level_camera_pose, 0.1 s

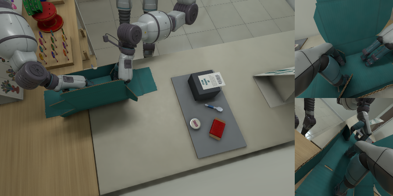R -285 793 361, 6 99 -13, 95 -1 32, 119, tips 22 -13 151, 30 130 153, 6 131 154. L -120 785 419, -37 92 -12, -30 0 95, 22, tips 22 -29 152, 23 -89 155, 8 -54 89. Base. Camera 1633, 4 92 40, 100 -4 0
R429698340506599487595499532119t500500500i500500500m500500500 L470696355463592488470500595022t500500500i500500500m500500500 B500500500

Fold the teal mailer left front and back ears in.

R429701341506599488595498532108t502505501m500496501 L465697353469595490470500595026t500506501i499496500m500500499
